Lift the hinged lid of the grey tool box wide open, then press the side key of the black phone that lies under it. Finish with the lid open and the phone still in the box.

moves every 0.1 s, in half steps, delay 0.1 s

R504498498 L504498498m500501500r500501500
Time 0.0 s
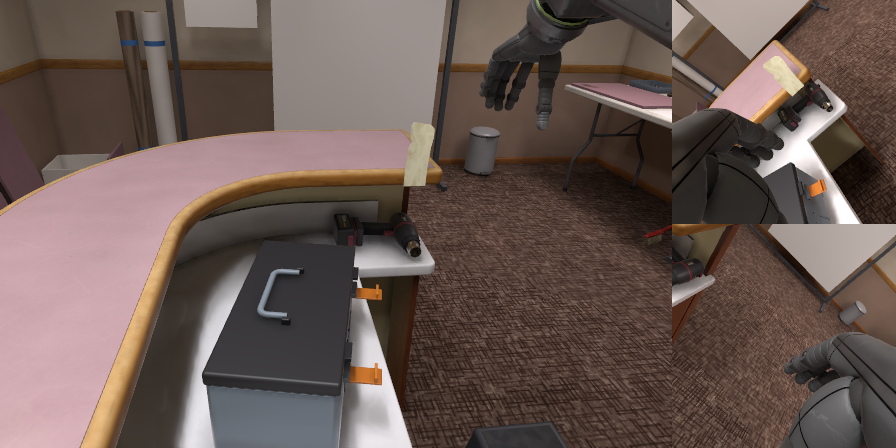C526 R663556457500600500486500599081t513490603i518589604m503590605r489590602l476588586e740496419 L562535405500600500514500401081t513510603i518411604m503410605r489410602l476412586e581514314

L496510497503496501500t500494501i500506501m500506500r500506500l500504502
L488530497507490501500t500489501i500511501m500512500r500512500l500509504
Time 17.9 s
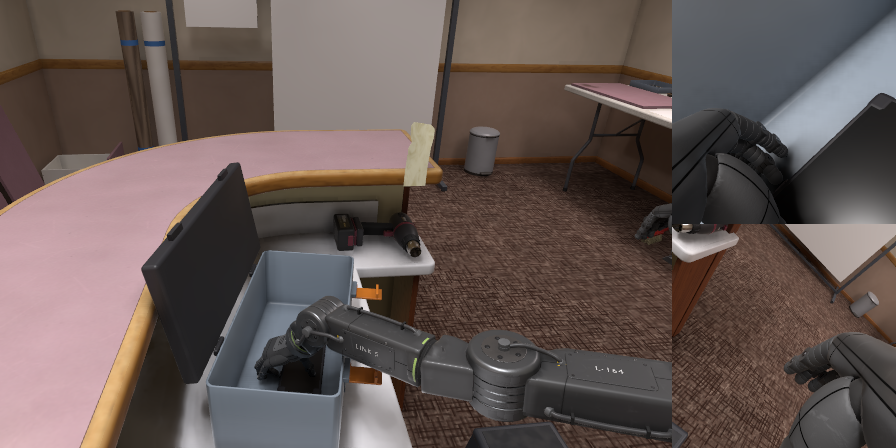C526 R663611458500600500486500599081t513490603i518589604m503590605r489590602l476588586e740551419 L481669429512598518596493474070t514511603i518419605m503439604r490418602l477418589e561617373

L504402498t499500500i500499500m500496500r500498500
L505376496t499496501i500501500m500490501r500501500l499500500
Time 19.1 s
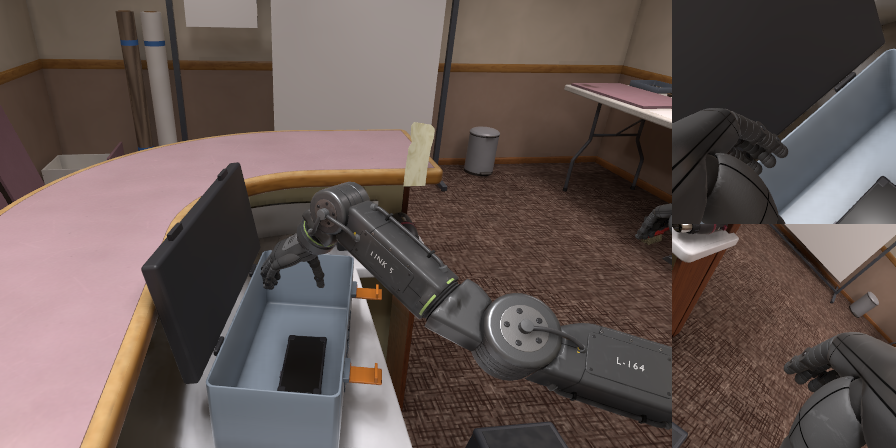C526 R663611457500600500486500599081t513490603i518589604m503590605r489590602l476588586e740551419 L487615428511598519596494474070t513502605i518420606m503419605r490419602l477418589e561598370

hold
hold
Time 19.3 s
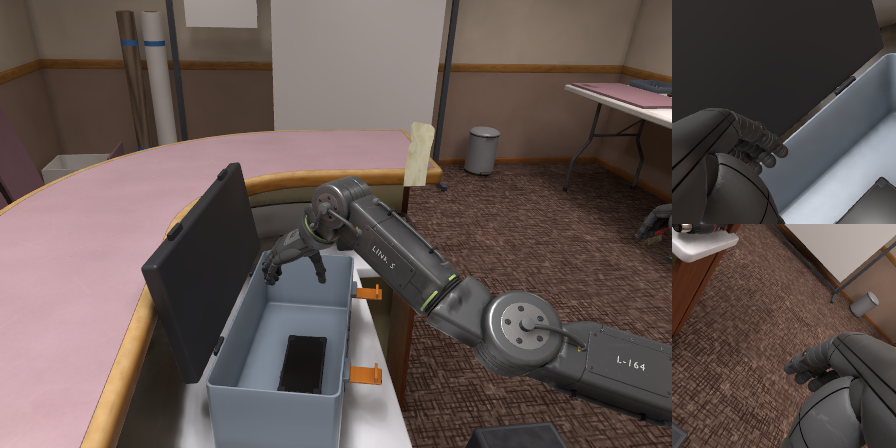C526 R663611457500600500486500599081t513490603i518589604m503590605r489590602l476588586e740551419 L487615428511598519596494474070t513502605i518420606m503419605r490419602l477418589e561597371

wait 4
L502500499
hold
hold
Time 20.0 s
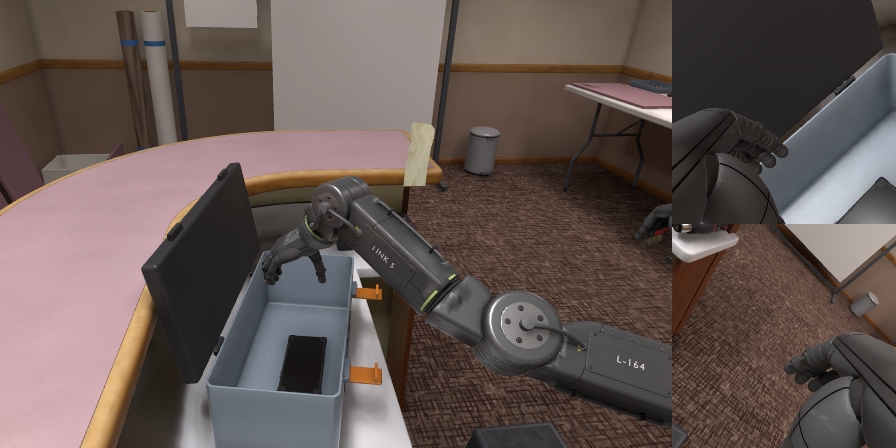C526 R663611457500600500486500599081t513490603i518589604m503590605r489590602l476588586e740551419 L487615428511598519596494474070t513502605i518420606m503419605r490419602l477418589e561597371

L504498498
hold
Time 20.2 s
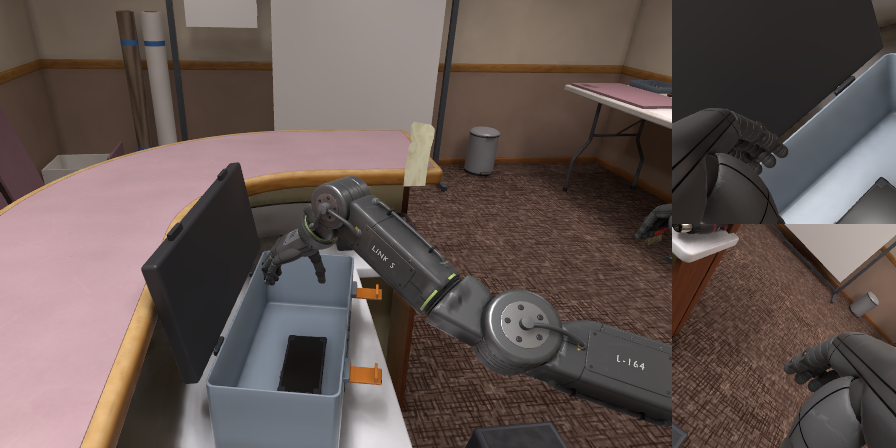C526 R663611457500600500486500599081t513490603i518589604m503590605r489590602l476588586e740551419 L487615428511598519596494474070t513502605i518420606m503419605r490419602l477418589e561597371

hold
hold
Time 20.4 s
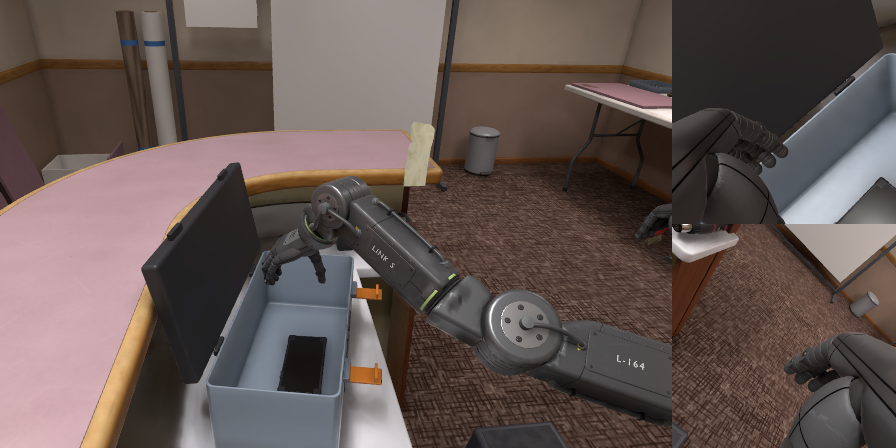C526 R663611457500600500486500599081t513490603i518589604m503590605r489590602l476588586e740551419 L487615428511598519596494474070t513502605i518420606m503419605r490419602l477418589e561597371

hold
hold
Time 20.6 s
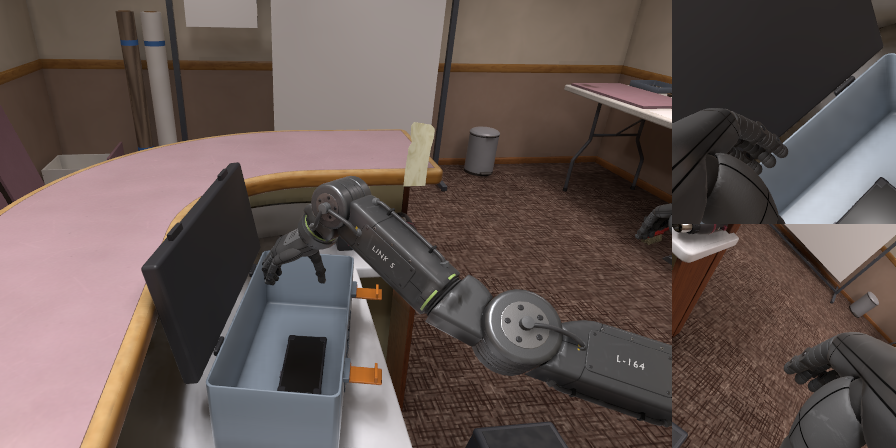C526 R663611457500600500486500599081t513490603i518589604m503590605r489590602l476588586e740551419 L487615428511598519596494474070t513502605i518420606m503419605r490419602l477418589e561597371

hold
hold
